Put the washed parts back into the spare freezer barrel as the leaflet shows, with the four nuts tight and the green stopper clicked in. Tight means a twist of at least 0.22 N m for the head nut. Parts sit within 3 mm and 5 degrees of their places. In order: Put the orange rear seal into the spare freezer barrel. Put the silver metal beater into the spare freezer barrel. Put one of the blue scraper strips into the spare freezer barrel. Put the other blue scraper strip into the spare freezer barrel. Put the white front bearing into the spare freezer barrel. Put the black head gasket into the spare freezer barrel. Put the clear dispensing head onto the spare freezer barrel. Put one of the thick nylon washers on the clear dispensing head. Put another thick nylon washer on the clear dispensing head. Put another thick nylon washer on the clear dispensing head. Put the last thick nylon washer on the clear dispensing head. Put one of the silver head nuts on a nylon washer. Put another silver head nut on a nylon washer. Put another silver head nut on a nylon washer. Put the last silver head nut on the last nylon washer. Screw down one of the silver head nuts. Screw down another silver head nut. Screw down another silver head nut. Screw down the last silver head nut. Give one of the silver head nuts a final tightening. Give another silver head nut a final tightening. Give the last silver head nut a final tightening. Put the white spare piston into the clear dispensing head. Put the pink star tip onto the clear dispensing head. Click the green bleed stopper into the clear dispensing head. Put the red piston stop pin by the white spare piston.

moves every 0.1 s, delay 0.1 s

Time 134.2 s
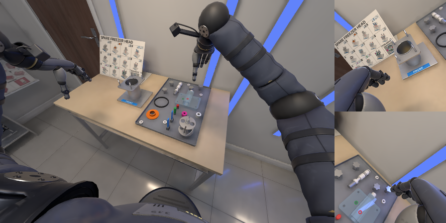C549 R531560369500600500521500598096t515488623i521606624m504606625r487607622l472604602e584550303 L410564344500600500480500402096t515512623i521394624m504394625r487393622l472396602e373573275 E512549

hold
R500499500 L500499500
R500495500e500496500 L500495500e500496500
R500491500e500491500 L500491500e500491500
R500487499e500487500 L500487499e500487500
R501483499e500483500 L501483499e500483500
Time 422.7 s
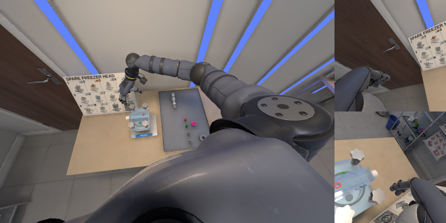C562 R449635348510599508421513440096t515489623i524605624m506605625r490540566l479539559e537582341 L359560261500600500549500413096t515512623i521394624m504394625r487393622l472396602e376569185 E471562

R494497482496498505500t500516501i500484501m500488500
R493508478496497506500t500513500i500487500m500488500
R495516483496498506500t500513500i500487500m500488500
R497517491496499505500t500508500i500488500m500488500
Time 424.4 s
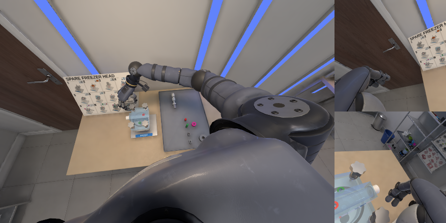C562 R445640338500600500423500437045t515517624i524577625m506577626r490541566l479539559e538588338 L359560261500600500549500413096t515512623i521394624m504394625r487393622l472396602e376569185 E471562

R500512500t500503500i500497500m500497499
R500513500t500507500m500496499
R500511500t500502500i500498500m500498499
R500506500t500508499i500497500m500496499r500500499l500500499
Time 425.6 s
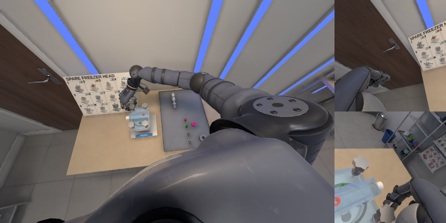C562 R445645339500600500423500436028t515525625i524568625m506567625r490540566l479539559e537590336 L359560261500600500549500413096t515512623i521394624m504394625r487393622l472396602e376569185 E471562

Rt503528490i498488496m500488495
Rt502526491r500500497l501501497
Rt502527491i498486496m500486495r500500497
Rl500500498
Rr500500497l500500498
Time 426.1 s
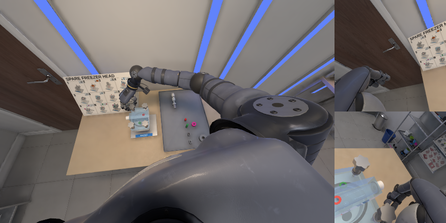C562 R445645339500600500423500436025t515527624i523567625m507567625r490540562l479540556e537590336 L359560261500600500549500413096t515512623i521394624m504394625r487393622l472396602e376569184 E471562

hold
Rt502528490m499487495r500500497l500501498
R500499500500511500500
R500500499500531500500r500501498l500501498e524511495
R500500499500545500500e527528481
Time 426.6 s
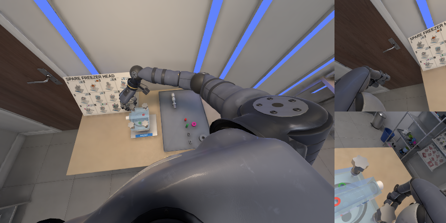C562 R445645339500600500411500454023t513527624i523566625m506564624r490540558l479541553e542592335 L359560261500600500549500413096t515512623i521394624m504394625r487393622l472396602e376569184 E471562

R500499498500549501500e520538469
R500499499500544501500t509527490r499501499l500501499
R499499499500525501500
hold
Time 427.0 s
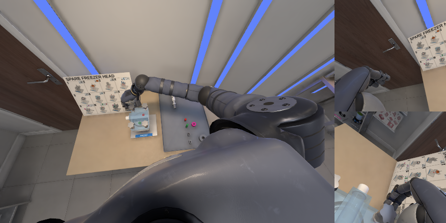C562 R445646339499600500400500508022t509528623i524566625m506565624r490541557l478542551e548603326 L359560261500600500549500413096t515512623i521394624m504394625r487393622l472396602e376569185 E471562

Rt512527491r500501499
hold
R499499499500506500500t513527490r500502499
R499499498500523499500
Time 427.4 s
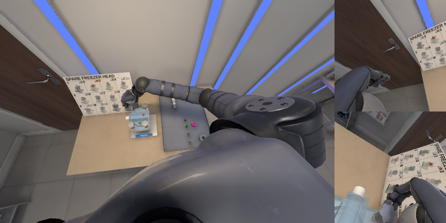C562 R445646339499600500401499511022t510528624i524566625m506564624r490542556l478542551e548604325 L359560261500600500549500413096t515512623i521394624m504394625r487393622l472396602e376569184 E471562

R499499498500538499500
R498499498500544500500
R498499498501540500500t513527490i498487496m499491497
R498499498501523500500
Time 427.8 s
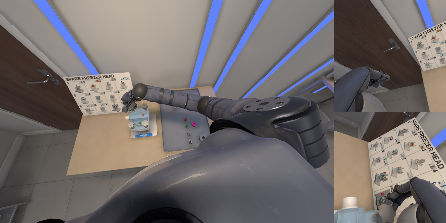C562 R446646339500600500420500560021t509528623i524566625m506563624r490543556l478542551e543612315 L359560261500600500549500413096t515512623i521394624m504394625r487393622l472396602e376569184 E471562

R498499498500508500500t517527490
hold
Rt519527490i497486496
R498499498500504500500
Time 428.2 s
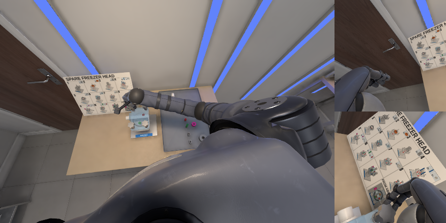C562 R446646339499600500429500570020t508529623i525566625m505563624r490543556l478542551e542613313 L359560261500600500549500413096t515512623i521394624m504394625r487393622l472396602e376569184 E471562

R498499498500515500500
R498499498500521499500t519528489i496486495m500492497
R497499498500515499500
hold
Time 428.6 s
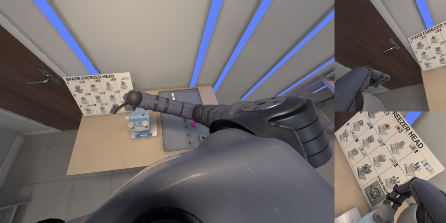C562 R446646339500600500443500582021t509528623i525566625m505563624r490543556l478542551e538615310 L359560261500600500549500413096t515512623i521394624m504394625r487393622l472396602e376569184 E471562

hold
R498499499500513500500
R498499499500522500500
R498499498500517500500
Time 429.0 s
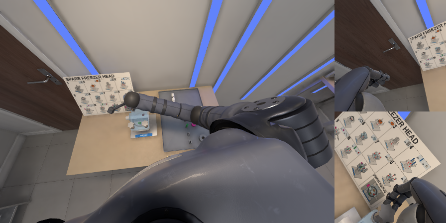C562 R446646339499600500455500589021t509528623i524566625m505562624r490543556l478542551e535616306 L359560261500600500549500413096t515512623i521394624m504394625r487393622l472396602e375569184 E471562

Rt520528489i496484495m500493497
hold
hold
R500500500500500500500
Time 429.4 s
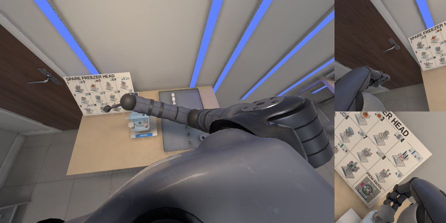C562 R446646339499600500463500593021t508529623i524567625m505563624r490543556l478542551e534617306 L359560261500600500549500413096t515512623i521394624m504394625r487393622l472396602e376569184 E471562

hold
hold
hold
R500500500500500500500
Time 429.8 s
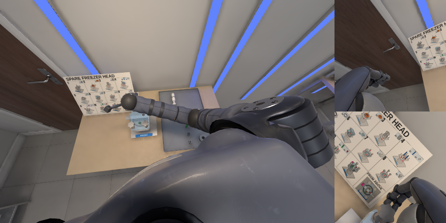C562 R446646339499600500461499592021t509529623i524567625m505563624r490543556l478542551e535617306 L359560261500600500549500413096t515512623i521394624m504394625r487393622l472396602e376569185 E471562

hold
Ri497482494
hold
R500500500500500500500
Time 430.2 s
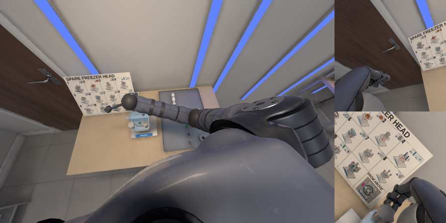C562 R446646339499600501460499592021t509529623i524567625m505563624r490543556l478542551e535617306 L359560261500600500549500413096t515512623i521394624m504394625r487393622l472396602e376569185 E471562

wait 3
Rt514522493i497485495m500495498
Rt506509498i498494498m500498499
Rt500499500i500501500m500501500
Rt501498500i500502500m500502500
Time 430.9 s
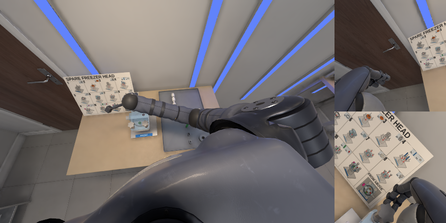C562 R447646339499600501459499591023t508527623i525568625m505564624r490543556l478542551e536617306 L359561261500600500549500413096t515512623i521394624m504394625r487393622l472396602e376569185 E471562

Rt501497500i500503500m500503500
Rt502496500i500504500m500504500
Rt504490501i499509500m500510501r500499502l500500502
Rt506491501i499506500m501509501r500498506l501498505
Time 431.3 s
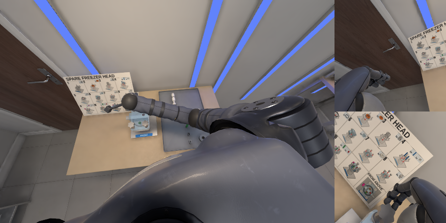C562 R446646339499600501460499592033t510522624i525573625m505568625r490543556l478542551e536617306 L359561261500600500549500413096t515512623i521394624m504394625r487393622l472396602e376569185 E471562

Rt504495501i499503500r500498504l501497505
Rm501503500r500498506l501498505
R500499500t501501500r500499505l500500503
R499496499500502499500r500499505l500500502
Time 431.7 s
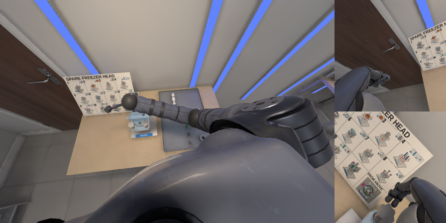C562 R446646339499600501460499592043t514517624i524576625m506575625r490540563l479539557e535617306 L359561261500600500549500413096t515512623i521394624m504394625r487393622l472396602e376569185 E471562

R498491499500504499500t501499500i500501500m500502500r500500502l500500502
R498484499r500500501
R499479499500498500500
R503481497500485500500i500501500
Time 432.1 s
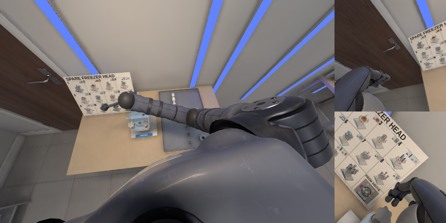C562 R446639339499600501462499592045t515517624i524577625m506577625r490540566l478539559e533616307 L359561261500600500549500413096t515512623i521394624m504394625r487393622l472396602e376569185 E471562

R508484493500473500500
R511488489500466500500
R513491486499463500500
R514494484499462500500e535487521
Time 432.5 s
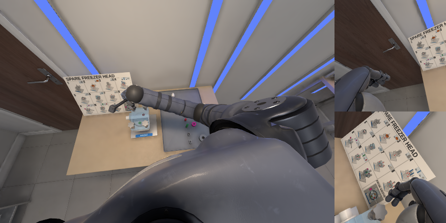C562 R450634334500600500424500565045t515516624i524577625m506577625r490540566l478539559e544613314 L359560261500600500549500413096t515512623i521394624m504394625r487393622l472396602e376569185 E471562

R514496483500462500500
R514498483500462500500
R514499483499462500500
R514500483499461500500
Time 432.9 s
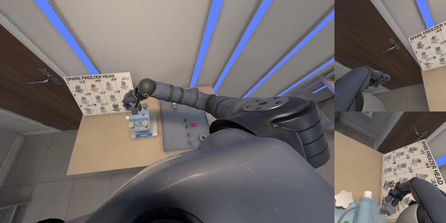C562 R456632327500600501401500513045t515516624i524577625m506577625r490540566l478539559e557606322 L359561261500600500549500413096t515512623i521394624m504394625r487393622l472396602e376569185 E471562

R514501483499461500500
R514502483499462500500
R514503483499462500500
R514504483499462500500
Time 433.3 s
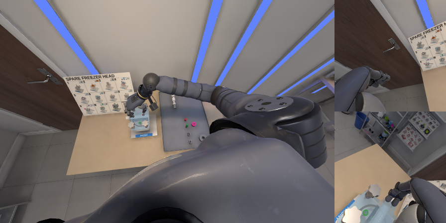C562 R463633318500600501413500450045t515516624i524577625m506577625r490540566l478539559e560600328 L359560261500600500549500413096t515512623i521394624m504394625r487393622l472396602e376569185 E471562

R513506484499462500500
R513508484500463499500
R511509486500465499500
R508511490499471500500
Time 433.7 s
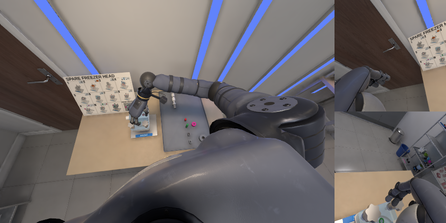C562 R468636313500600501447501415045t515516624i524577625m506577625r490540566l478539559e555597331 L359560261500600500549500413096t515512623i521394624m504394625r487393622l472396602e376569185 E471562

R504513494499479500500
R502509498500489499500
hold
R501501500500500500500
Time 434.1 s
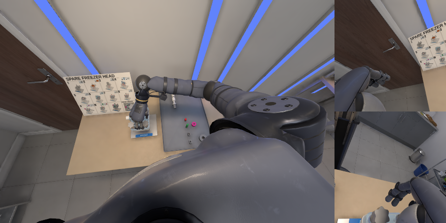C562 R469640311500600500465500406045t515516624i524577625m506577625r490540566l478539559e552597331 L359561261500600500549500413096t515512623i521394624m504394625r487393622l472396602e376569185 E471562

hold
R500501500
R500505500
R499511499t500503500i500497500m500497500
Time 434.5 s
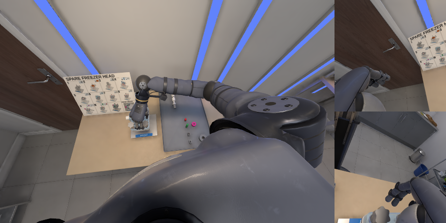C562 R469642311500600500464500407045t515517624i524577625m506577625r490540566l478539559e552598331 L359560261500600500549500413096t515512623i521394624m504394625r487393622l472396602e376569185 E471562

R499513499t500507500
R500511500t500502500i500498500m500498500
R501507500t500508499i499496500m500497500
Rt500498500i500499500m500499500
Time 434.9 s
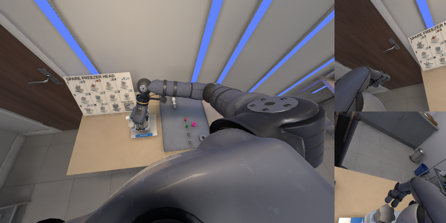C562 R469646311500600500464500407038t515521624i524574625m506574625r490540566l478539559e552599330 L359560261500600500549500413096t515512623i521394624m504394625r487393622l472396602e376569185 E471562

R500500500t500498500
Rt500501500i500497500m500497500
Rt500511500i500488500m500489500
Rm500488500
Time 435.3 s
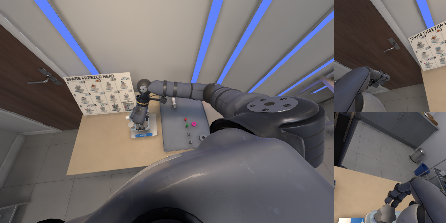C562 R469646311500600500464500407031t515523624i524569625m506570625r490540566l478539559e552599330 L359560261500600500549500413096t515512623i521394624m504394625r487393622l472396602e376569185 E471562

Rt500503500i500498500m500498500
Rt501510497i499498498m500499498r500500499l500500499
Rt502521493i498493497m499494496r500500497l500500497
Rt503527490i498488496m499490495l501500497
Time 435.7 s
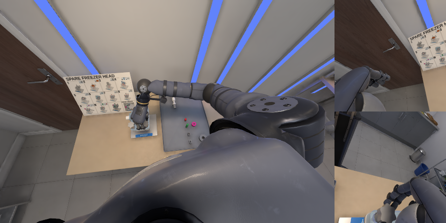C562 R469646311500600500464500407026t515526624i523568625m506567625r490540564l478540557e552599330 L359560261500600500549500413096t515512623i521394624m504394625r487393622l472396602e376569184 E471562

Rt502525491r500500497
Rt502527491i499485496m500487495r500500497l501501498
Rl501501498
Rr500500497l500500498
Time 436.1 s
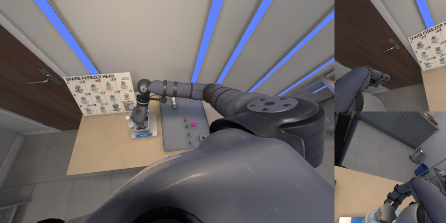C562 R469646311500600500464500407025t515526624i524567625m506567624r490540561l479540555e552599330 L359561261500600500549500413096t515512623i521394624m504394625r487393622l472396602e376569184 E471562

R500499499500502500500t502524492i498488496m500489496r500500497l500500498
R500499499500520500500t502522493i498489497m500491497l500500498
R500500499500541500500t503525492i498488497m500490497r500501497l500501498
R501500498500551500500t504528490i498487496m500491497l500501498
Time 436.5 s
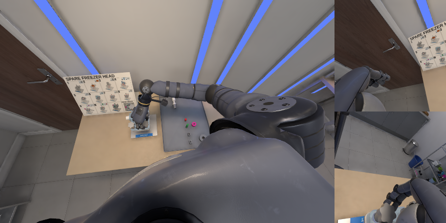C562 R469646311501600500438501422023t513527624i524566625m506564624r490540558l479540553e559601327 L359561261500600500549500413096t515512623i521394624m504394625r487393622l472396602e376569184 E471562

R501499498500551501500t506528490e534514476
R500499498500533501500r500501499l500501499
R499499498500513501500t509527491
R499499498
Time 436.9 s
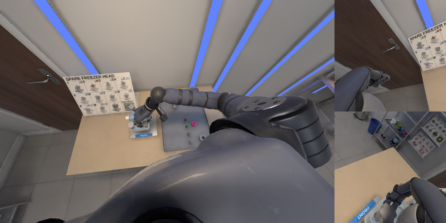C562 R469646311500600500408500461023t511527624i524565625m506565624r490541556l478542551e568605320 L359560261500600500549500413096t515512623i521394624m504394625r487393622l472396602e376569184 E471562

Rt510528490r499502499
R500499498500501500500
R500499497500514500500
R500499497500529500500
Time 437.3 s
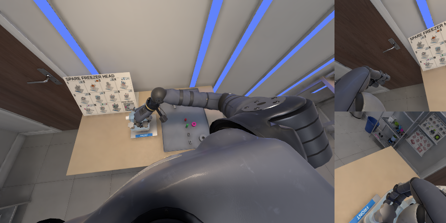C562 R469646311500600500405500469023t512527624i525565625m506564624r490543556l478542551e570606319 L359560261500600500549500413096t515512623i521394624m504394625r487393622l472396602e376569184 E471562

R500499497500537500500
R499499497500539500500t510528490i497487496
R499499497500539500500
R498499497500537500500
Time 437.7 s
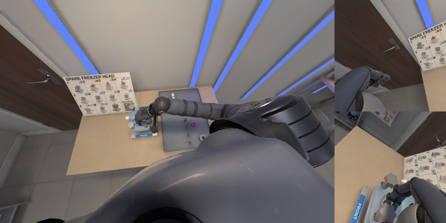C562 R469646311500600500403500525023t512527624i524566625m506565624r490543556l478542551e570614306 L359560261500600500549500413096t515512623i521394624m504394625r487393622l472396602e376569184 E471562

R498499497500524500500
hold
R498499497500502500500t511528490i498486495
hold
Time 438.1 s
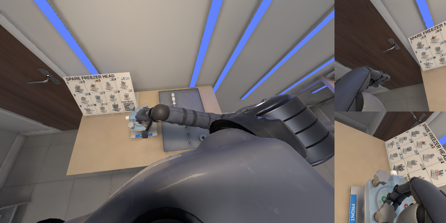C562 R469646311500600500411500545023t512527624i524566625m506565624r490543556l478542551e568618299 L359560261500600500549500413096t515512623i521394624m504394625r487393622l472396602e376569184 E471562

R498499497500502500500
R498499497500516500500t512528490
R498499497500532500500
R498499497500539500500
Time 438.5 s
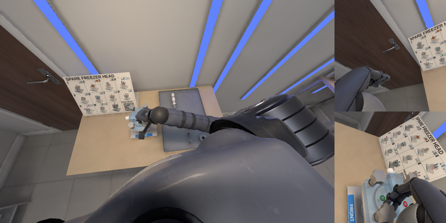C562 R469646311500600500424500565023t513527624i524566625m506565624r490543556l478542551e564622292 L359560261500600500549500413096t515512623i521394624m504394625r487393622l472396602e376569184 E471562

R497499498500541500500
R497499498500542500500
R497499498501540500500t513528489
R497499498501526500500
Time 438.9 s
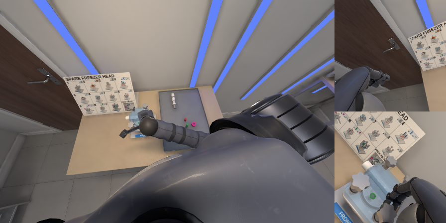C562 R469646311500600500478500598022t511528624i525566625m506565624r490543556l478542551e550627275 L359560261500600500549500413096t515512623i521394624m504394625r487393622l472396602e376569185 E471562

R497499499500511500500
R497499499500503500500t515527490i496485495m499490496
hold
R499500500500500500500
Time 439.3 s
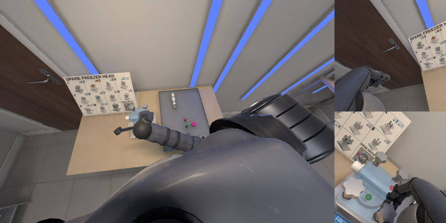C562 R469646311500600500482500598022t512528624i524566625m506565624r490543556l478542551e548627273 L359560261500600500549500413096t515512623i521394624m504394625r487393622l472396602e376569184 E471562

Rt516527489
hold
hold
Rt514525491i498485496m500493497
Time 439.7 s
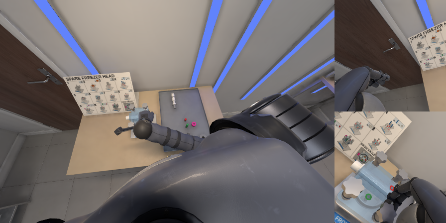C562 R470646311500600500482500598022t514528624i523567625m505564624r490543556l478542551e548627273 L359560261500600500549500413096t515512623i521394624m504394625r487393622l472396602e376569185 E471562

Rt506511497i499493498m500497499
Rt499500500i499500500m500501500
R498500500t499498500i500501500m500502500
Rt500497500i500503500m500503500
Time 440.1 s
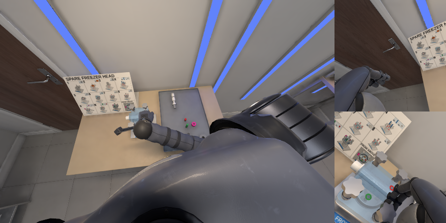C562 R470646311500600500482500598025t512526624i523568625m505565624r490543556l478542551e548627273 L359560261500600500549500413096t515512623i521394624m504394625r487393622l472396602e376569185 E471562

Rt501497500i500504500m500504500
Rt502491500i500509500m500509500r500499502l500499501
Rt502492500i500506500m501511501r500498506l501498505
Rt502495500i500503500m501506501r500499504l500499503
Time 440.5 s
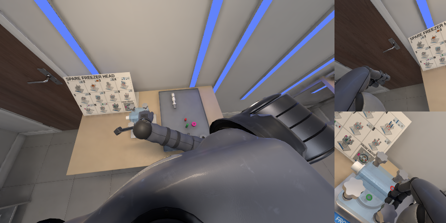C562 R469646311500600500482500598041t514519624i524576625m506574624r490542558l478541552e548627273 L359560261500600500549500413096t515512623i521394624m504394625r487393622l472396602e376569185 E471562

Rr500497504l501498506
Rr500498504
R499497500m500502501
R498492500t500499501i500502500m500503501l500500502
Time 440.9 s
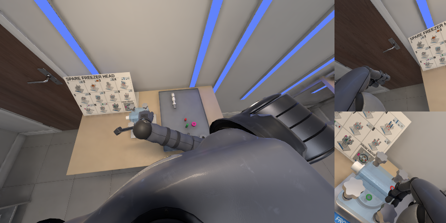C562 R469645311500600500483500598043t515518624i524576625m506575625r490539563l479539558e548627273 L359560261500600500549500413096t515512623i521394624m504394625r487393622l472396602e376569185 E471562

R498486500500497500500r500500502
R499482500500492500500r500501502
R500485500500481500500m500500499
R500491500500469500500
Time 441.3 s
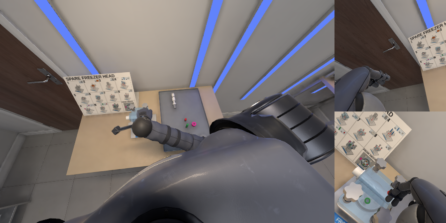C562 R469639311500600500468500595046t515516625i524577625m506578626r490540566l478539559e549627277 L359560261500600500549500413096t515512623i521394624m504394625r487393622l472396602e376569185 E471562

R499494501500462500500e528493533
R498494501500461500500e527490538
R497494500500461500500
R496494499499460501500
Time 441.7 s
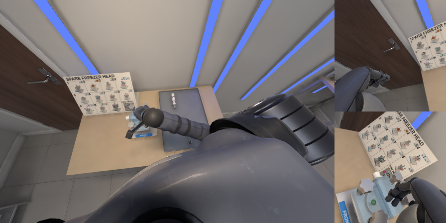C562 R467636311501600501421500562046t515516625i524577625m506577625r490540566l478539559e559623292 L359560261500600500549500413096t515512623i521394624m504394625r487393622l472396602e376569184 E471562

R495495499499460501500
R494496500499461500500
R494496501499461500500
R494496500499460501500
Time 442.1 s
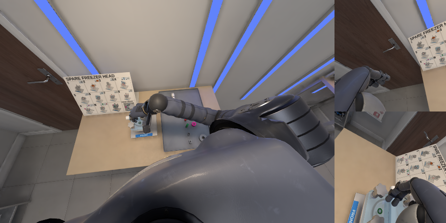C562 R465634310501600501400501499046t515516625i524577625m506577625r490540566l478539559e563615309 L359560261500600500549500413096t515512623i521394624m504394625r487393622l472396602e376569185 E471562

R493497500499460501500
R492498500499461500500
R491498500499461500500
R491498499499460500500e471488519
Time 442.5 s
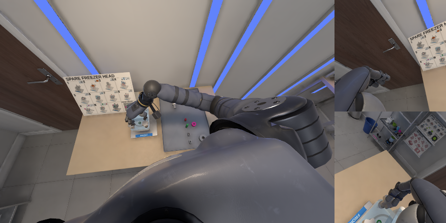C562 R462633310500600501414500449046t515516625i524577625m506577625r490540566l478539559e557607322 L359560261500600500549500413096t515512623i521394624m504394625r487393622l472396602e376569185 E471562

R490499499500460500500
R490499499500461500500
R490500499500461500500
R489500499500461500500
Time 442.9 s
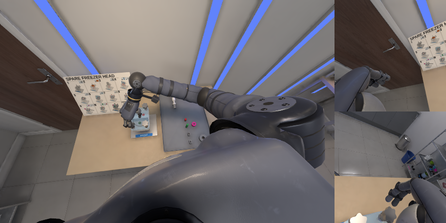C562 R458633310500600501458500409046t515516625i524577625m506577625r490540566l478539559e541601328 L359560261500600500549500413096t515512623i521394624m504394625r487393622l472396602e376569185 E471562

R488501498500461500500e456481509
R487503498500460500500e457469514
R486506499500461500500e456461514
R486508500500463500500e455466505
